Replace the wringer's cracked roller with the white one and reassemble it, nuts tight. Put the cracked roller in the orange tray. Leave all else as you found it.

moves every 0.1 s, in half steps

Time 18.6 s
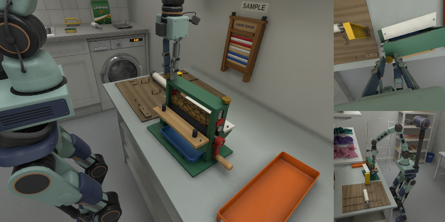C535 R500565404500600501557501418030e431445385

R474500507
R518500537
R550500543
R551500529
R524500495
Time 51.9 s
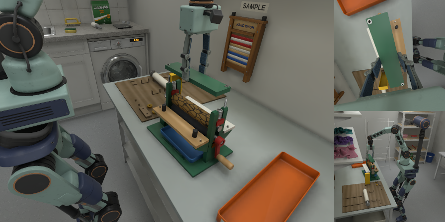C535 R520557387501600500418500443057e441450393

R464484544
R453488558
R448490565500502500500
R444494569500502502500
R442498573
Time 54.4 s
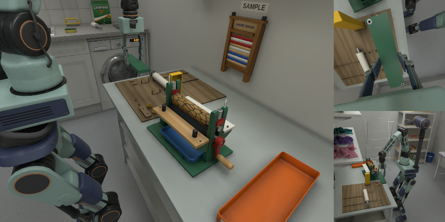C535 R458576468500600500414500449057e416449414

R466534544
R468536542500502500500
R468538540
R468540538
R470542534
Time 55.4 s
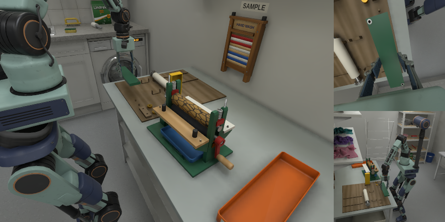C535 R443602487500600500413500450057e414464437

R487554517
R487556515
R489556509
R494554506
R498548504
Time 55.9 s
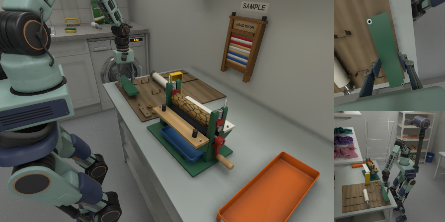C535 R440618491500600500413500450057e415474446

R500540502500502500500
R500528500
R500520498
R500508500
hold
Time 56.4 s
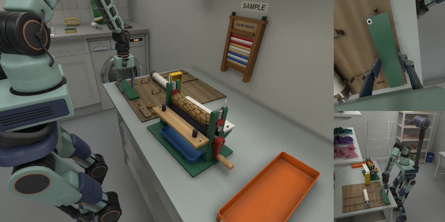C535 R440624491500600501413501451057e417480450

hold
R500504498498500500517
hold
hold
R500500500
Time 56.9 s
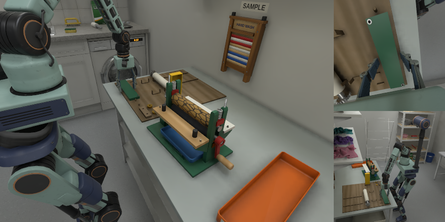C535 R440625491500600500413500451074e416480450

hold
hold
R500486500
R500460500
R507438490500494500464
R519422475500482500500
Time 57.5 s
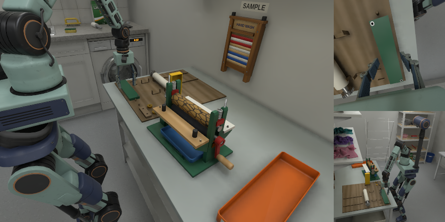C535 R441617490500600500414500449072e415475446

R534418460500472500500
R543422448500466500500
R549426441500462500500
R552430437498460502500
R554432433498456502500
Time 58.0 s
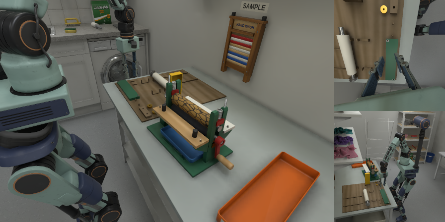C535 R452596476500600501434501425038e421458428

R554434433498454500500
R554438433500454500500
R556438431500452500500
R558440431498450500500
R558442431498448500500
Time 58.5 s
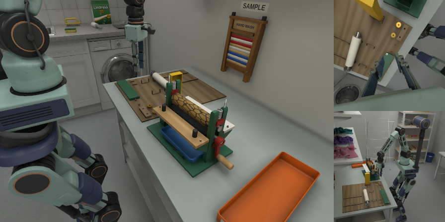C535 R467578456500600501474501404038e424448408

R558444429498450500500
R560444427498450500500
R562446427498450500500
R562450425500452500500
R562456423500454500500
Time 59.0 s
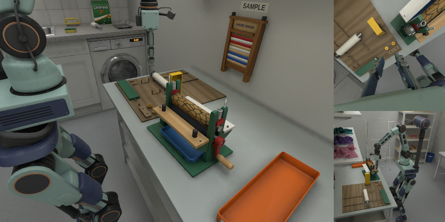C535 R483563436500600501520501402038e424444394

R562460423498458500500
R566468421498460500500
R566480419500462500500
R562504423500470500500
R552534437498478498500
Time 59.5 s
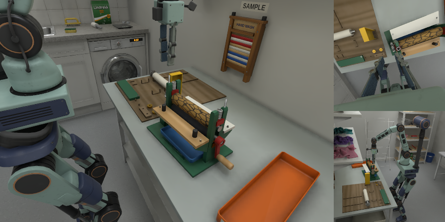C535 R500557414499600501553501415038e428444388

R536552458498486498500
R519552477
R506540492
R500526498
R500514500
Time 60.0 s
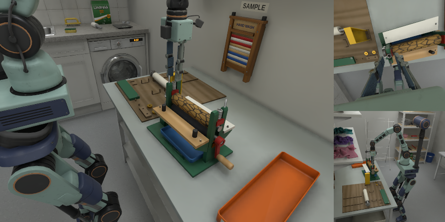C535 R505568408500600500558500418038e436448390

hold
hold
hold
R498514502
R498528502
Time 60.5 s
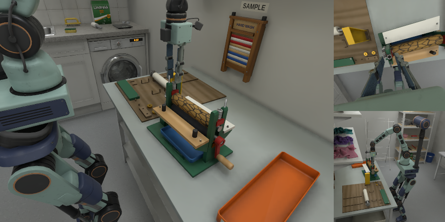C535 R505571408500600500558500418038e437448390

R498540502
R500542500
R502536500
R500526500
R500514500
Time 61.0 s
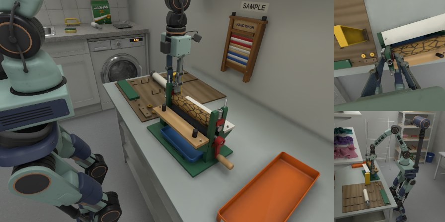C535 R505580408500600500558500418038e442451392

hold
hold
R500500500498502500479
hold
R500500500500500500500
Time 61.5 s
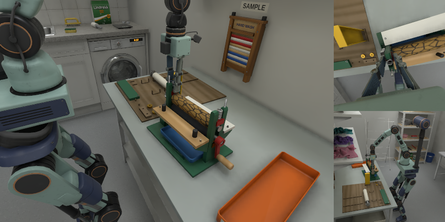C535 R505580408500600499557499418025e442451393

hold
hold
hold
hold
R500500500500500500490
hold
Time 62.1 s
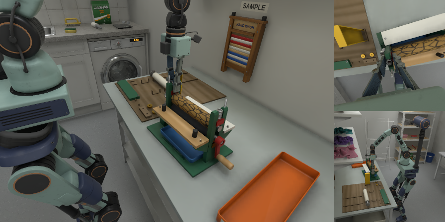C535 R505580408500600500557500418024e442451392

hold
hold
hold
R500476500
R500452500
R498436500
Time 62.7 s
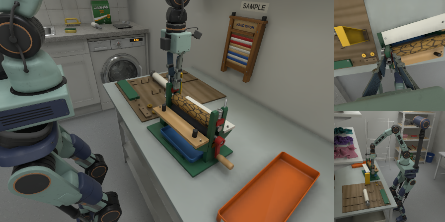C535 R505575408500600500557500418024e440449391

R500432500
R500428500
R498434502
R491452512
R481474525
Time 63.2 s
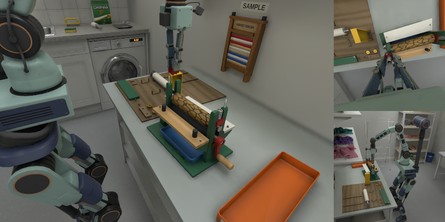C535 R504558409500600500557500418024e431445388

R466506544500502500500
R451538559
R446556567500504500500
R446564567
R448568563502504500500
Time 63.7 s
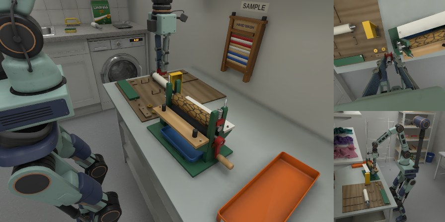C535 R492568425500600499555499417024e429446393

R451570561502504500500
R451572561502504500500
R451574561502504500500
R451574557500504500500
R453576558500504500500
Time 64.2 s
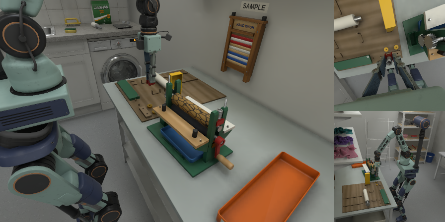C535 R479588442500600499552499414024e435451406

R457578556502504500500
R459580552
R461584548502502500500
R466582542
R479568527
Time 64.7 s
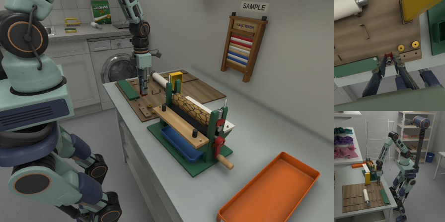C535 R468611456500600500550500413024e440464424

R489554511
R498536504
R500526500
hold
R500504498
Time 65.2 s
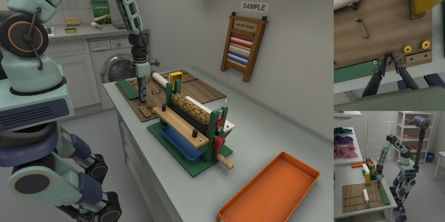C535 R467620457500600500550500413024e443470429

hold
hold
R500504500500502500514
hold
hold
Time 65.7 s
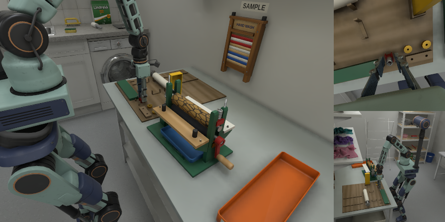C535 R467620457500600501549501413038e443470429

hold
R500488500
R500472500
R500454500
R500446498
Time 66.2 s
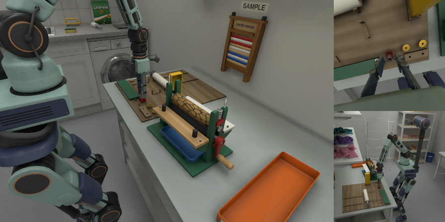C535 R467613457500600501549501413038e441466426

R503440488
R506438466498498500500
R511438443
R516444425500498500500
R525450415500498500500
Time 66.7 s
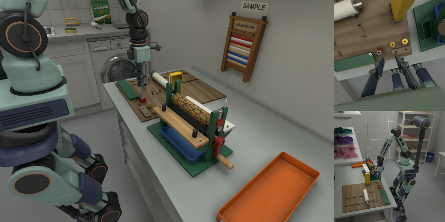C535 R470597443501600501550500414038e435454412

R529454413
R533458414498498502500
R537460414498496502500
R543462414
R547462414498498500500
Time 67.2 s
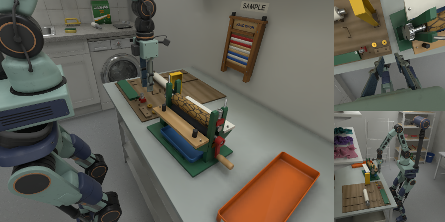C535 R480585419500600501552501415038e432447395

R548464419498498500500
R552464419498496500500
R556468421
R560470423500498500500
R564470421500498500500
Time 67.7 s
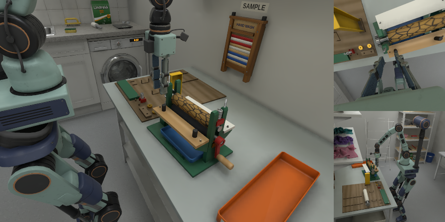C535 R495576397500600501554501416038e432445385

R566470425
R568472430498498498500
R572474430498496498500
R576476432
R578478436
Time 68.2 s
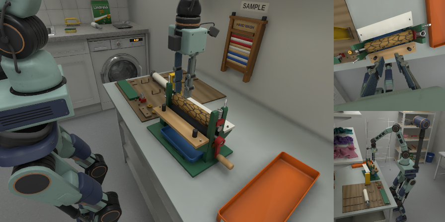C535 R514568378500600500557500418038e440448380

R579482438498498500500
R583486440
R583492444
R581502452
R562512467
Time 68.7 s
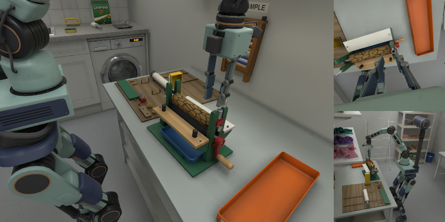C535 R534566363499600500557500418038e456458375

R535520482
R514516493
hold
hold
R500500502
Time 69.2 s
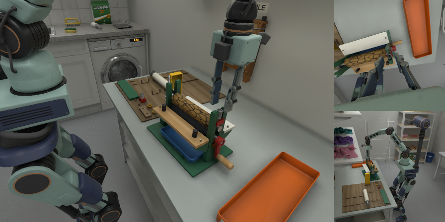C535 R539569361500600499557500418038e460462374

hold
R500508500500498500500
R500520500
R500534500
R500542502
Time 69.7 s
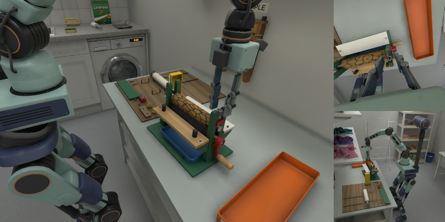C535 R539574361500600499558500419038e462463374

R500542500
R500532500
R498520500
R500508500
hold
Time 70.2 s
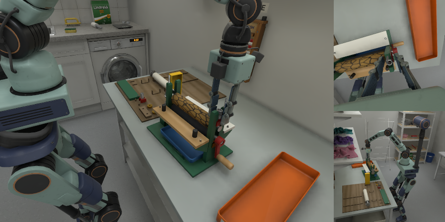C535 R539581361500600499558500419038e464465374

hold
R500500500500500500479
hold
hold
hold
hold
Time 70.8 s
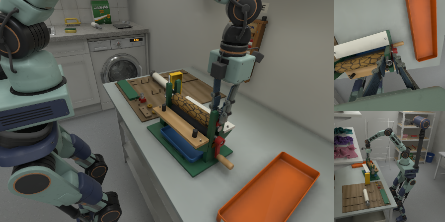C535 R539581361500600499558500419024e464465374

hold
hold
R500500500500500500490
hold
hold
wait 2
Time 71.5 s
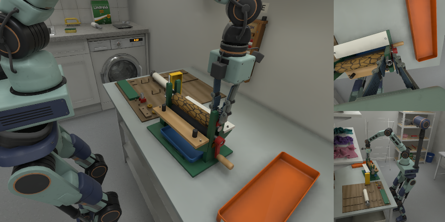C535 R539581361500600499558500419024e465465374

R500476500
R500452500
R500436500
R500432500
R500428500
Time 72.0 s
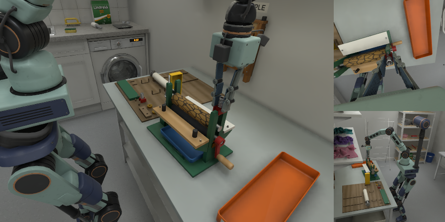C535 R539568361500600499558500418024e460461374

R498430504
R487442521
R476456541
R460474566500502500500
R449488585
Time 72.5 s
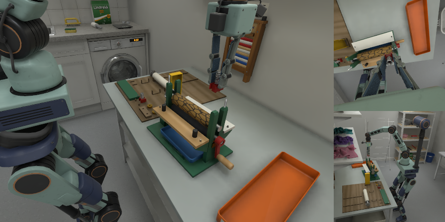C535 R534554370500600500557499418024e451454377

R445500593
R445508593502502500500
R445514589502504502500
R445516591
R445520591500502502500
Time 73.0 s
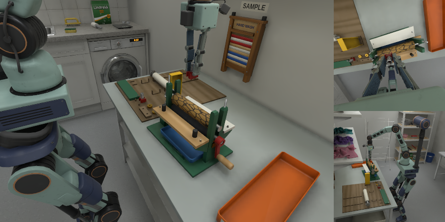C535 R519557395500600500556500417024e440449385

R445524591500502500500
R447528589500504500500
R447532589
R449536587502502500500
R449540585502502500500
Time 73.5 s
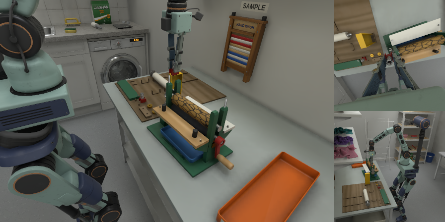C535 R505565420500600500553499415024e436448392

R450544581
R452548579500504502500
R454556578
R456562578502502500500
R458570570502502500500
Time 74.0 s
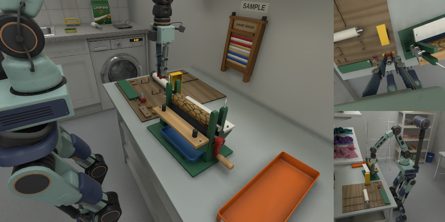C535 R492579442500600499551500414024e438452403

R463576562
R469584552502502500500
R474592545
R480598533502502498500
R487600523
